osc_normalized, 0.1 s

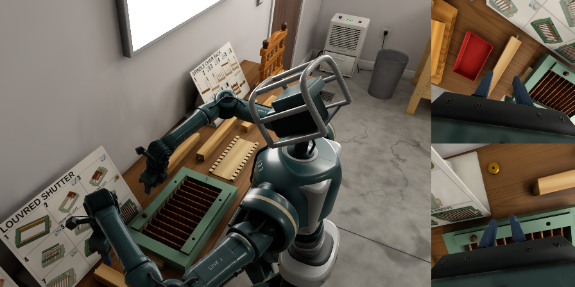R 518 84 97, 27 -1 -96, -1 -100 1, 28. L 410 414 185, 1 0 -100, 27 -96 0, 43. Base. Camera -104 829 1075, 34 -70 -63, -89 -46 3

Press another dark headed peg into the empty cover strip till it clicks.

[0.057, -0.137, 0.000, 0.004, -0.003, 0.001, 0.48, 0.000, 0.000, 0.000, 0.000, 0.000, 0.000, 0.22, 0.000, 0.000, 0.000]
